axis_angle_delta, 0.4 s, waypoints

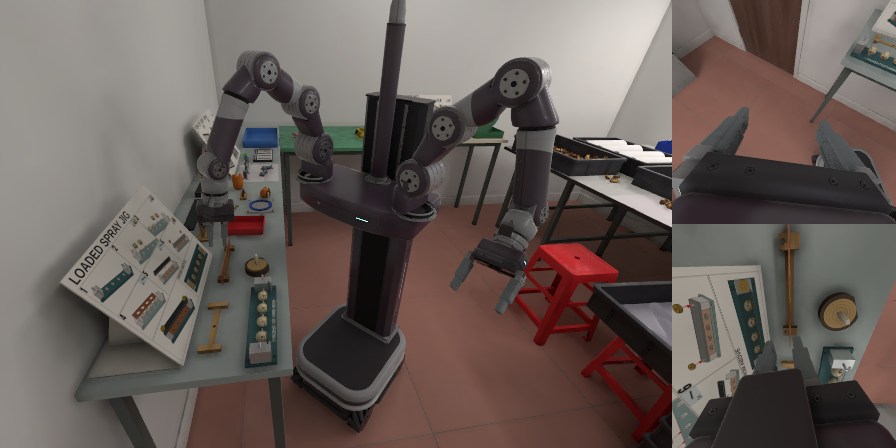R 434 -239 123, 11 -1 -99, -81 58 -9, 26. L 260 434 182, 73 -13 -67, -29 -95 -13, 94. Base. Camera 867 476 650, -71 -49 -51, -59 81 4

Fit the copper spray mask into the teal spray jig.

right position: -2.0 -1.7 -3.1; rotation: 0.10 0.53 -0.84 9.9
left position: 0.1 0.0 0.0; rotation: 0.85 0.16 0.50 0.1
base: 0.0 0.0 0.0
